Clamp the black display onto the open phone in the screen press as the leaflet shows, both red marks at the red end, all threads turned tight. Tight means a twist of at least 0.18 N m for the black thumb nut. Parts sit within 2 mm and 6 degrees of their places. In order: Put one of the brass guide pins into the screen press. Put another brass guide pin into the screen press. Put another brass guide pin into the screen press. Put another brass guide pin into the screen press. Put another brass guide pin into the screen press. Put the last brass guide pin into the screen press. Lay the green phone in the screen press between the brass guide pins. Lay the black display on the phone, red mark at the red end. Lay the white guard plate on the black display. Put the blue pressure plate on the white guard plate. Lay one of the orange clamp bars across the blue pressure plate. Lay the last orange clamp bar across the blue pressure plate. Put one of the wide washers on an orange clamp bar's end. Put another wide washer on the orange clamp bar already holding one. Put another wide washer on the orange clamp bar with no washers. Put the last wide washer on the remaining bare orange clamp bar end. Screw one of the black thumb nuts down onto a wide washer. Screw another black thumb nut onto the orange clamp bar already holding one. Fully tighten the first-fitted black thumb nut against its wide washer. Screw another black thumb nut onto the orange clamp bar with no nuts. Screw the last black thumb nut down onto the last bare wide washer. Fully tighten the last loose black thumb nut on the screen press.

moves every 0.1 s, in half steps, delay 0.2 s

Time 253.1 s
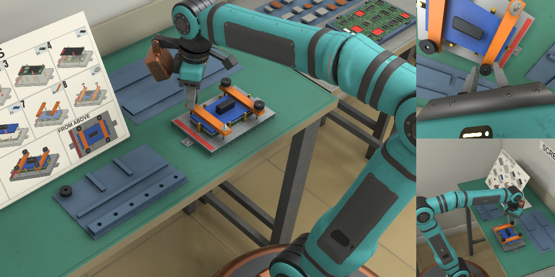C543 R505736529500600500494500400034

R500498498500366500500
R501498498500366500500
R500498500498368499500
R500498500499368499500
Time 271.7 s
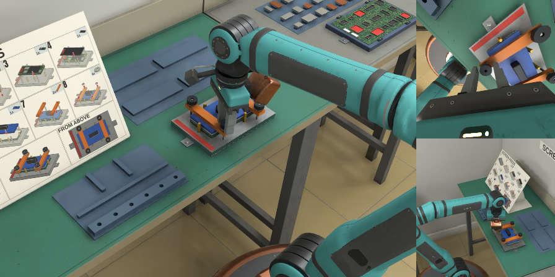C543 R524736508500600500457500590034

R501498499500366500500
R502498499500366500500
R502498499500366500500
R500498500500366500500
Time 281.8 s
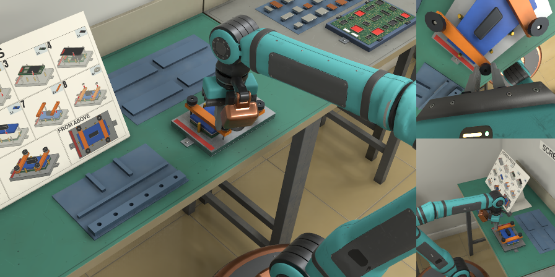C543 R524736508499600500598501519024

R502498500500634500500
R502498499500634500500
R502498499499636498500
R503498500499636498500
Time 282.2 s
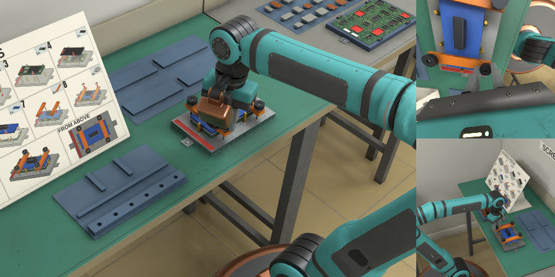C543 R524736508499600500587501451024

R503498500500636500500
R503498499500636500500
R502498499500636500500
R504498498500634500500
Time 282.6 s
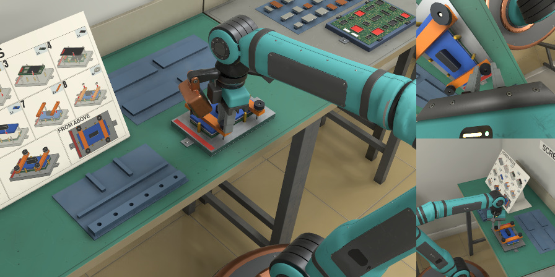C543 R524736508500600500527500404024

R504498498500634500500
R504498499500636500500
R503498498500636500500
R503498497500636500500
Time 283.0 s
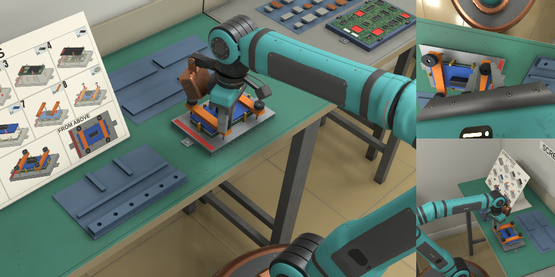C543 R524736508500600500451500413024

R502498497500636500500
R504498497500636500500
R503498497500636500500
R502498498500634500500
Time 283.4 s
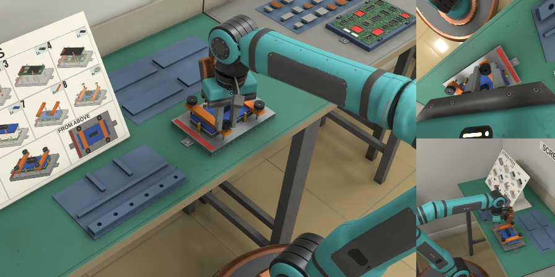C543 R524736508500600500404500473024

R502498498500634500500
R501498497500636500500
R501498497500636500500
R502498499500636500500
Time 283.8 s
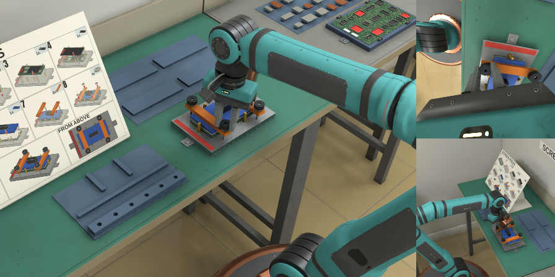C543 R524736508500600500413500549024

R501498498500634500500
R501498498500634500500
R501498498500634500500
R500498498500626500500
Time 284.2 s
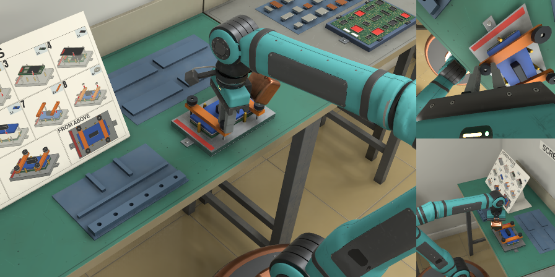C543 R524736508500600500474500597024

R502498498500590500500
R502498499500548500500
hold
R502498499
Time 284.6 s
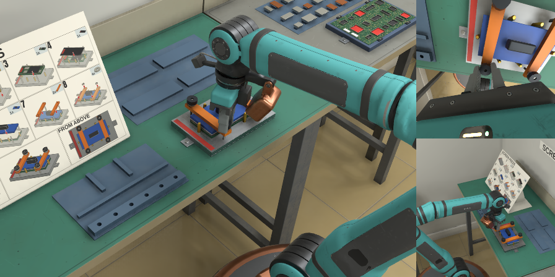C543 R524736508500600500544500590024

hold
hold
R502498499500456500510
R502498499500412500500
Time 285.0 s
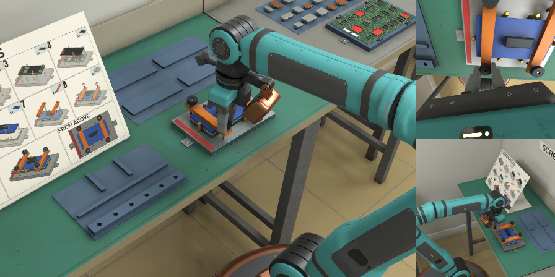C543 R524736508500600500551500586024

R500498500500378500500
R500498500500370500500
R500498498500368500500
R500498498500366500500
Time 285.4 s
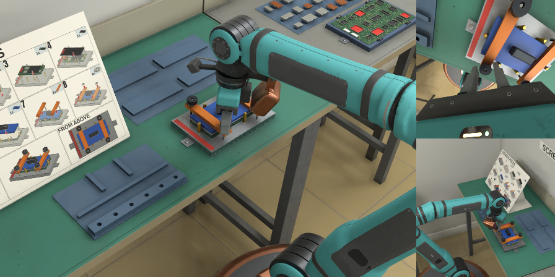C543 R525736508500600500504500600034

R500498498502366500500
R500500500502366501500
R500500500502366501500
R500500500500366500500
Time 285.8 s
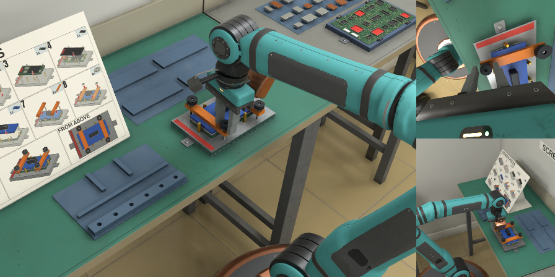C543 R525736508500600500433500574034

R502498499500366500500
R502498499500366500500
R500498498500366500500
R500498498500366500500
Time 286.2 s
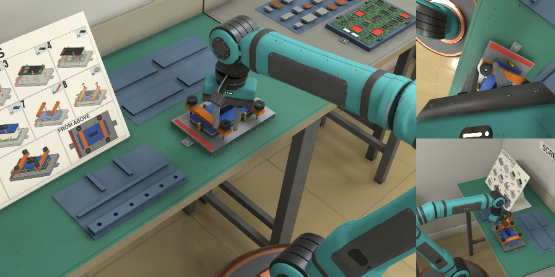C543 R525736508500600500400500504034

R500498500500366500500
R500498500500366500500
R500498500500368500500
R501500499500368500500
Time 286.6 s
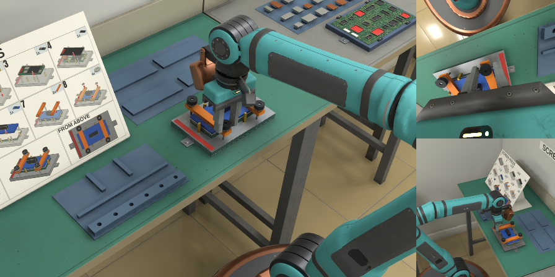C543 R525736508500600500426500432034

R502500499500366500500
R502500499500366500500
R500498500500366500500
R500498500500366500500
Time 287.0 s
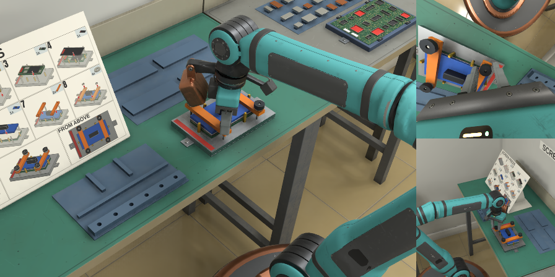C543 R525736508500600500495500400034

R500498500500366500500
R501498498498366499500
R501498498498366499500
R499498499500366500500
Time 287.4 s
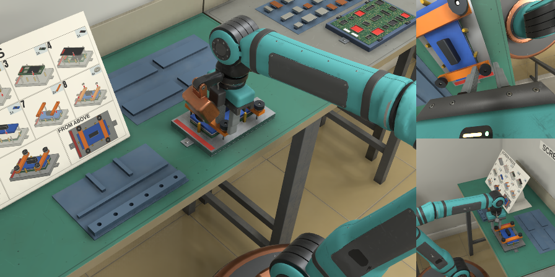C543 R525736508500600501568501426034

R500500500500366500500
R500500500500374500500
R500500500500410500500
hold
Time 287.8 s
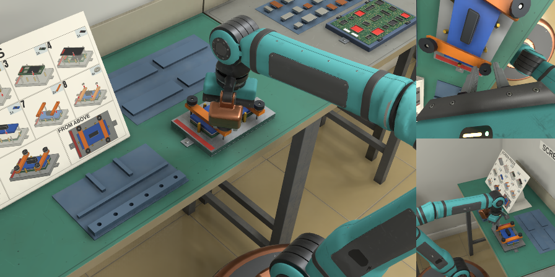C543 R525736508500600500600500496034

hold
R500498498500496500485
hold
hold
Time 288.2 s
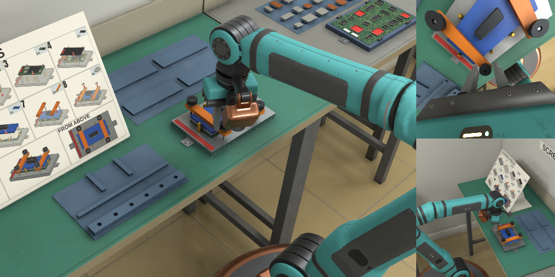C543 R524736508500600500597500525034

hold
R502498499500508500500
R502498499500544500500
R502498499500586500500
R502498500500618500500
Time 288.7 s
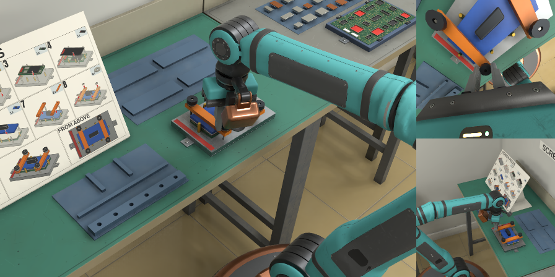C543 R524736508499600500597500525024

R502498500500630500500
R502498500500634500500
R502498499500634500500
R502498499500636500500
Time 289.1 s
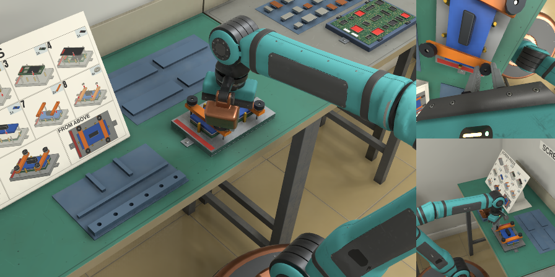C543 R524736508500600500595501468024

R503498500500636500500
R503498500500636500500
R503498499500636500500
R502498499499636502500
